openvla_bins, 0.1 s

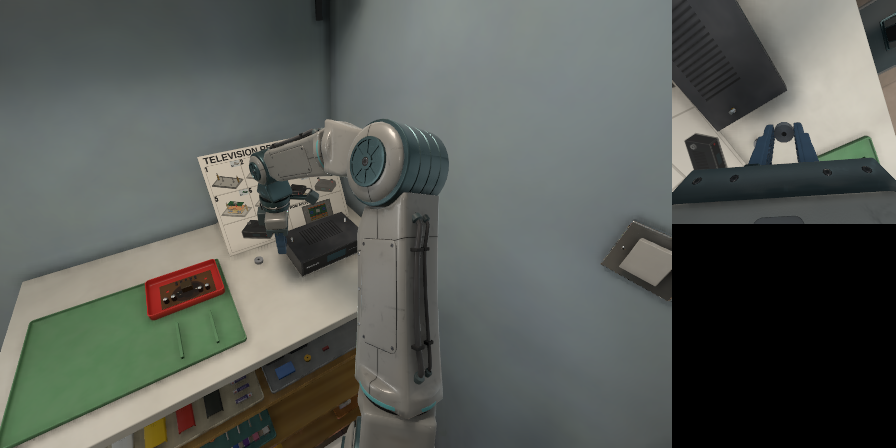R -139 54 776, 1 80 61, 10 60 -79, 25. Base. Camera 1484, 0 -79 -61

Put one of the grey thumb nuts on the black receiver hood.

129 123 135 128 95 102 44 128 128 128
